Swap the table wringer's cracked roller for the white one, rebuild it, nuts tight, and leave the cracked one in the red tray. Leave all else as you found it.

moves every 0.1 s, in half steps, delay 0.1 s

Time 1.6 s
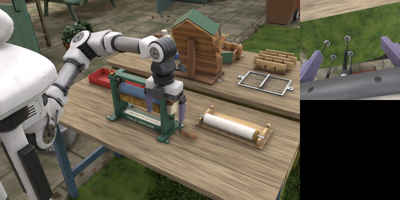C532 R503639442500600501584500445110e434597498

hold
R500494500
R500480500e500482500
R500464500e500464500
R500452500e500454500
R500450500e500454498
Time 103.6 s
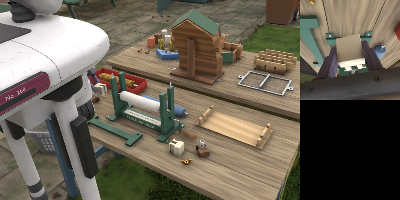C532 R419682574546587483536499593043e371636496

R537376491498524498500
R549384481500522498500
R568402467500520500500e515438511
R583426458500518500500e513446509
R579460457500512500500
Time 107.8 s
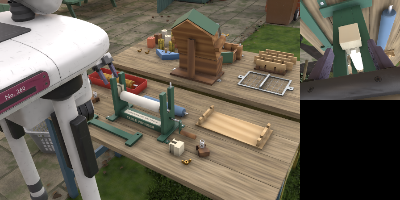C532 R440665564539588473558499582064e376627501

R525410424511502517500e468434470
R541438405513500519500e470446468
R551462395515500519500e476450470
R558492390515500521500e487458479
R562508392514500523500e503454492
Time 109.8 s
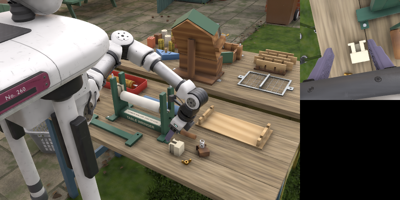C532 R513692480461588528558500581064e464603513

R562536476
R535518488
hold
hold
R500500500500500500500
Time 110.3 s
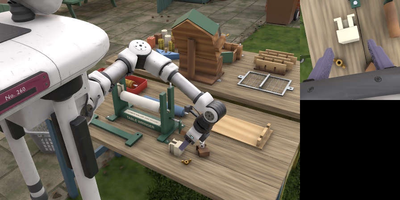C532 R524699475460586530559499581064e481611506

R500500500
R498502502
R489518507
R481536513500498500500
R479544517
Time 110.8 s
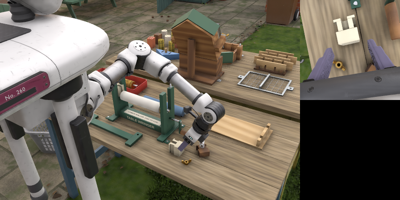C532 R522701476460586530559499581064e480612506

R479542517
R481534513
R487524509
R494514504
hold
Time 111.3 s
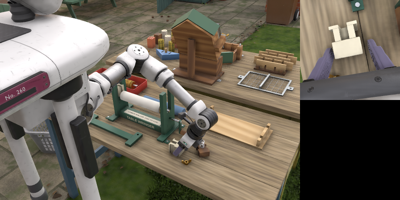C532 R518710480459586530558499582064e477617508

R500500500
R500498500500500500460
R500500500500500500460
R500500500500500500460
hold
R500500500500500500460
R500500500500500500460
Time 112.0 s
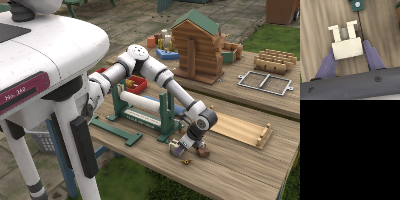C532 R518711480459586530558499582044e477617508

R500500500500500500490
R500500500500500500490
R500500500500500500490
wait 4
R500478500
R500452502
R499428512
R499410520
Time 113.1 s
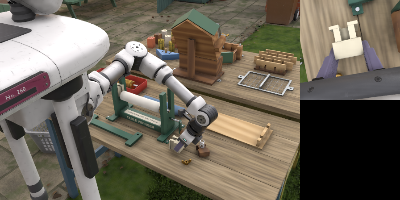C532 R518704480460586530558499581043e476614509

R502388524
R502372526
R502366528
R502368532
R501372540
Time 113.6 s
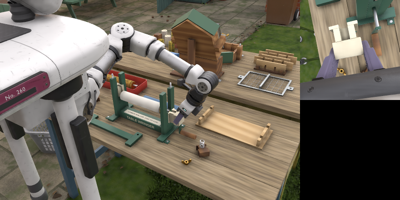C532 R518672487460587530558499581043e467595509

R496378554
R486400579500502500500
R477426599
R474462592
R477492573
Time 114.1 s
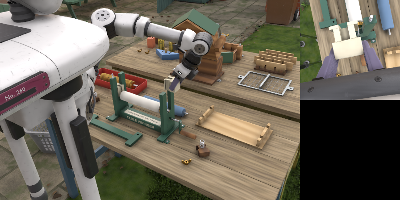C532 R514645506460587530559499581043e452581508

R487504541
hold
hold
hold
R500520500
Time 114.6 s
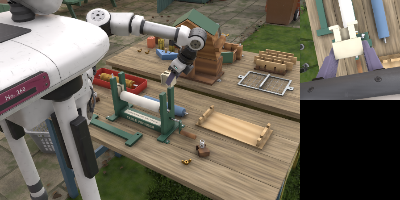C532 R512645513460587530559499581043e447581509

R500540500
R500542500
R500532498
R500524498
R500526500
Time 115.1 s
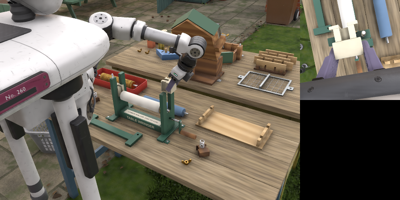C532 R512654513460587530559499581043e448584511

R500538500
R502550500
R502554500
R502556500
R500556500
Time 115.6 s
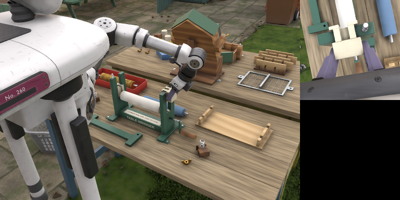C532 R512666514460586530559499581043e450590513

R500554500
R502546500
R502538500
R502530500
R500524500
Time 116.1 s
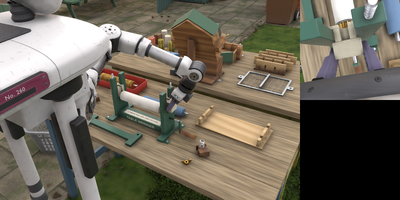C532 R512678514460586530559499581043e453597514

R500512500
hold
hold
R500502500500498500521
hold
R502502500500500500500
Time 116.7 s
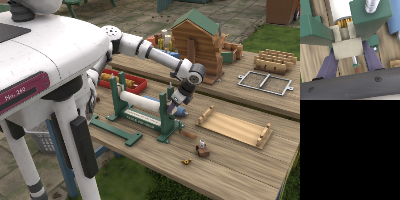C532 R512680514460586530558499581043e454599515

hold
hold
hold
R504488496
R513468489
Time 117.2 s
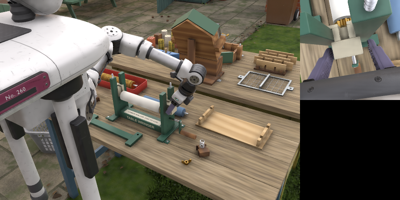C532 R512681514460586530558499581064e454599515

R519448489
R520434497498500498500
R513418513494500494500
R504398528493500489500e456464497
R483406549489500485500e432468501
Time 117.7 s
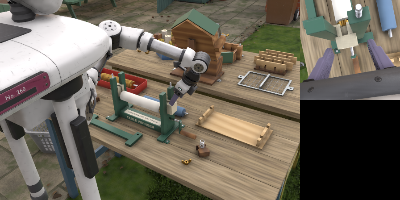C532 R516666513462588529559499581064e453592513

R457438573487500483500
R441482592487500483500
R439528596487500481500
R445562594485500479500
R454580591485500479500
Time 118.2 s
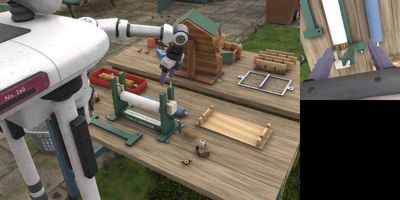C532 R506655533476595518559499581064e430590515

R464588588485500481500
R472594582487500481500
R480600581489500481500
R488602581489500483500
R493590572493500487500
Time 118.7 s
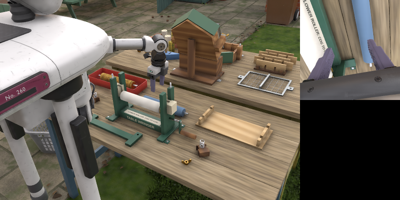C532 R496678556494600505559499581064e417610518

R498572556496500494500
R502544536
R503518514
hold
hold
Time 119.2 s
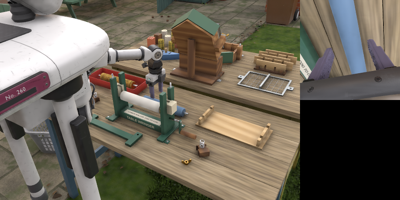C532 R495694569500600501559500581064e421621520

hold
R513528493
R523556486
R529568482
R527562482500500498500
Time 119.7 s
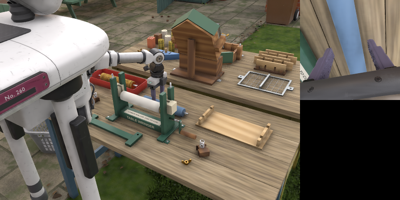C532 R498700568499600501559499581064e423624520

R521548483
R515534489
R508518495
hold
R500500500
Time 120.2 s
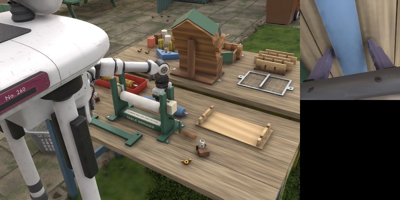C532 R503712565500600501559499581064e427631520

R500500500500500500460
R500500500500500500460
R500500500500500500460
hold
R500500500500500500460
R500500500500500500490
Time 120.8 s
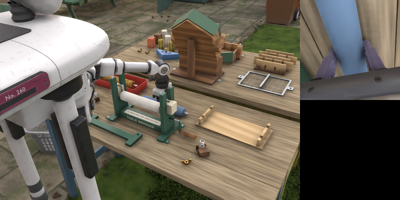C532 R503712564500600501559499581047e427631520

R500500500500500500490
R500500500500500500490
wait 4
R500476500
R500452500
R496438498
R492434493
R487418489
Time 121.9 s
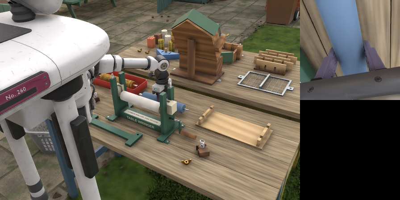C532 R502704564500600501559499581047e426626520

R479396485
R477380484
R477376484
R475376482
R471378478
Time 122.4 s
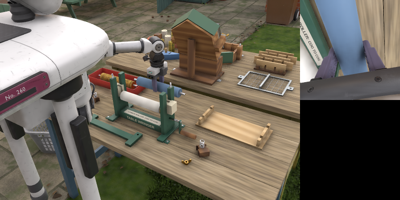C532 R497678560500600501559499581047e417611519

R464384469
R457394457
R444416436
R437442423e424472465
R445472430e434488469
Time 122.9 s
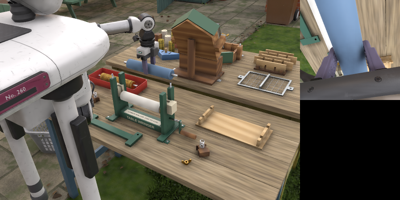C532 R487650549500600502559499581047e404596512

R460492447e453496477
R480500471e475498486
R493498489e492498495
Re500498500
hold
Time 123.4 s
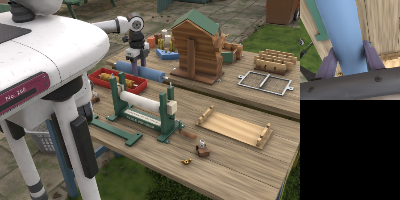C532 R478647538500600501559499581047e393594507

R500502500
R500526500
R500552500
R500568500
R500572500
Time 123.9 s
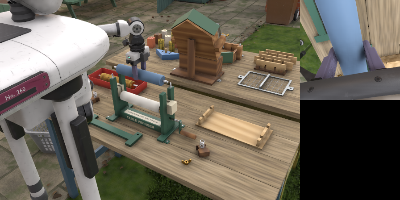C532 R478653538500600501559499581047e393597508

R500572500
R500568500
R500552498
R500534498
R500522500
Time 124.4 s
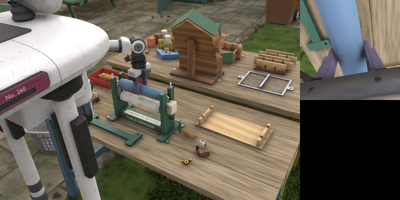C532 R478672538500600501559499581047e392606510

R500516500
R500508500
hold
hold
R500502500500500500519
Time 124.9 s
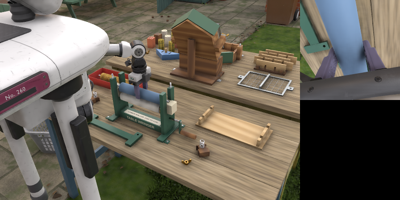C532 R478676538500600501559499581047e392608510

hold
hold
hold
hold
hold
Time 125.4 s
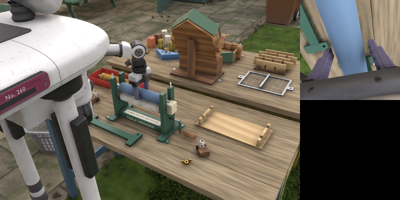C532 R478677538500600501559499581066e392608510

R498484500
R500454500
R502440496500500500497
R509448489500500500497
R520456469500502502497
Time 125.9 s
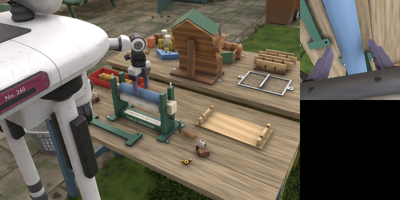C532 R478667538500600501559499581066e392604509

R540452445502508506500
R558446422505516508500
R566448412509522511500
R571462407511524513500
R575478405513526513500e599486523
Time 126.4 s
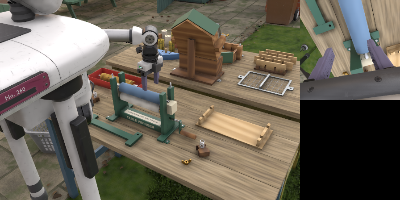C532 R492654519494600507569499573063e403594511

R576500409513528513500e610506526
R578528415515530513500e623504519
R576552423515532511500
R573570431517532511500
R569582437517530509500
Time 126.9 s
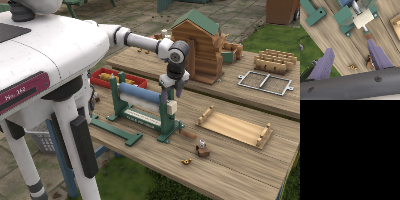C532 R512660496486596524586500551063e434592516

R568588441518530507500
R566588440518530507500
R566586438518528505500
R568584439516526503500e620534452
R571582435514522503500
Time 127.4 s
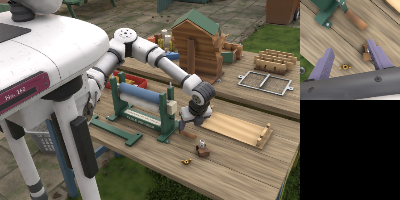C532 R531684480488589543596500526063e469600510

R562568438510516503500
R550550449504510500500
R530530468
R513512487500502498500
hold
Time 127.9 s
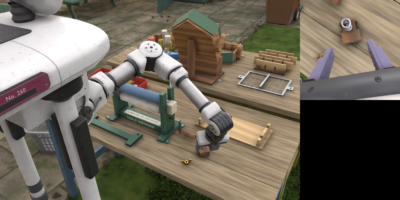C532 R544698467492586550599500516063e491610497

R500498500
hold
hold
R499524512
R498546524
R496556530
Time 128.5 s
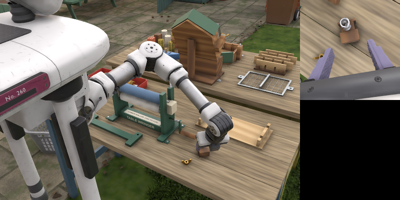C532 R544699468493586550599499516063e492611497

R496554528
R496544522
R495530514
R499514508
hold
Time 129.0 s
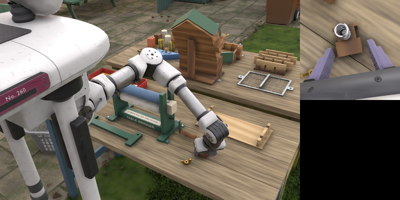C532 R543712475492586550599499516063e490618499

R500502500
R498500500500498500460
R500500500500498500460
R500500500500500500460
R500500500500502500460
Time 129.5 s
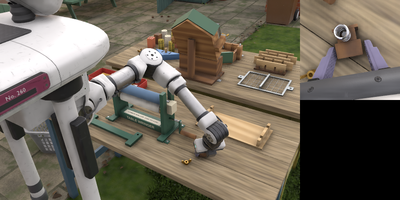C532 R543713475492586550599499517046e490618499

R500500500500500500490
R500500500500500500490
R500500500500500500490
hold
R500500500
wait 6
R500480500
R498458502
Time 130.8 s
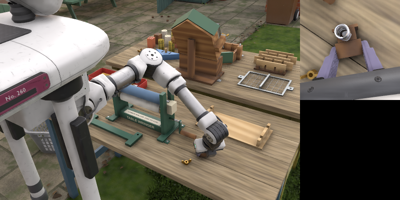C532 R543712475492586550599499516043e490618499

R491442513500496500500
R482430525500490500500
R471412536500480500500
R465398542500470500500
R463390546500462502500
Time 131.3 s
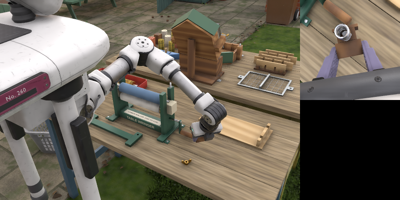C532 R538693481488586549596499527043e483607503

R463388546500460502500
R463386546500458502500
R461388545502456502500
R458394551502456500500e443454508
R454402559500458500500e437458508
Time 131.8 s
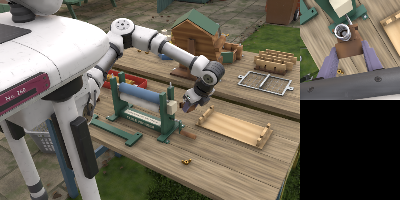C532 R528663493470586540579499561043e468590506

R445420570500462502500
R438440578500468502500
R447470571500480500500
R460494553502490500500
R480504529
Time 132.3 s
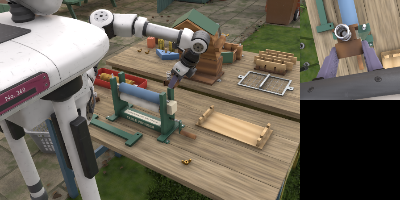C532 R513647511460587530559500580043e450582509

hold
R500500500500500500500
R500500500
R500504500
R500522500
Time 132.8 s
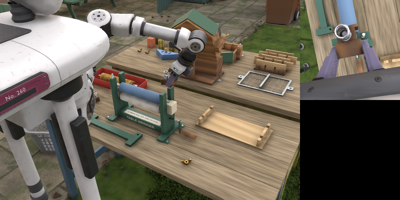C532 R512648513460587530559499581043e448582509

R500538500
R500538500
R500530498
R500526498
R500528500
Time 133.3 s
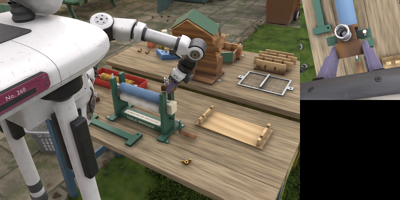C532 R512656513460587530559499581043e449585511

R502538500
R502546500
R500546498
R500538498
R502530500
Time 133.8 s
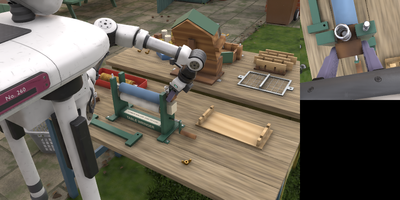C532 R512667513460586530559499581043e451591513

R502522500
R502512498
R500504498
hold
hold
R500500500
